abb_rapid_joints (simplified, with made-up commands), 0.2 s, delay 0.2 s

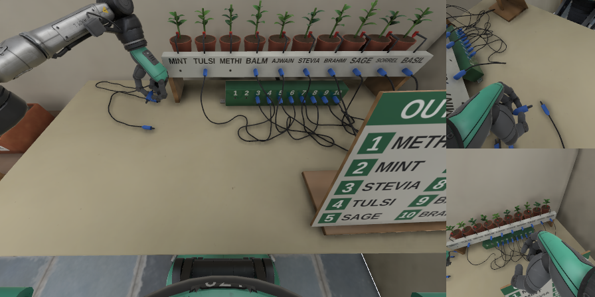R joints 97 82 -19 119 -75 107 -90, 365 -290 426, 21 61 -76, 83 -52 -20, 14, tips 17 26 106, 17 68 108, 6 43 74, -10 41 66, -22 39 60. L joints 100 32 -82 55 -78 101 110, 588 235 95, -14 40 -90, 18 91 38, 2, tips 18 -34 106, 18 -57 108, 6 -45 63, -10 -43 56, -22 -42 51. Torso joints 177. Base. Head 0 43. Camera 171 0 409, 57 0 -82, 0 -100 0
T_ROB_R: MoveAbsJ [96.7,81.9,-19.4,119.0,-75.2,107.0,-89.6], v10, fine, tool0;
T_ROB_R: g_MoveTo 14.3;
T_ROB_R: Set_thumb [16.8,26.2,106.0];
T_ROB_R: Set_index [17.5,67.7,108.0];
T_ROB_R: Set_middle [6.1,43.3,74.2];
T_ROB_R: Set_ring [-9.5,40.7,65.9];
T_ROB_R: Set_little [-21.5,39.3,59.9];
T_ROB_L: MoveAbsJ [100.4,31.7,-82.2,54.7,-77.9,101.1,109.8], v10, fine, tool0;
T_ROB_L: g_MoveTo 2.4;
T_ROB_L: Set_thumb [17.6,-33.7,106.4];
T_ROB_L: Set_index [18.4,-57.4,108.0];
T_ROB_L: Set_middle [6.3,-44.8,62.7];
T_ROB_L: Set_ring [-10.1,-42.7,55.6];
T_ROB_L: Set_little [-21.9,-42.1,50.7];
Set_torso [176.7];
Set_base [0.0,0.0,0.0];
Set_head [0.1,42.9];

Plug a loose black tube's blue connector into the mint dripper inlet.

T_ROB_R: g_MoveTo 14.4;
T_ROB_R: Set_thumb [16.8,26.7,105.3];
T_ROB_R: Set_index [16.6,67.6,107.8];
T_ROB_R: Set_middle [6.1,43.4,74.3];
T_ROB_R: Set_ring [-9.6,40.0,65.4];
T_ROB_R: Set_little [-21.4,39.3,60.0];
T_ROB_L: MoveAbsJ [102.3,30.2,-83.5,58.3,-80.7,104.4,97.0], v80, fine, tool0;
T_ROB_L: g_MoveTo 0.4;
T_ROB_L: Set_thumb [18.3,-39.0,104.0];
T_ROB_L: Set_index [19.5,-51.2,104.8];
T_ROB_L: Set_middle [6.4,-44.8,62.6];
T_ROB_L: Set_ring [-10.2,-42.6,55.7];
T_ROB_L: Set_little [-21.5,-42.1,50.6];
Set_base [0.1,0.2,0.0];
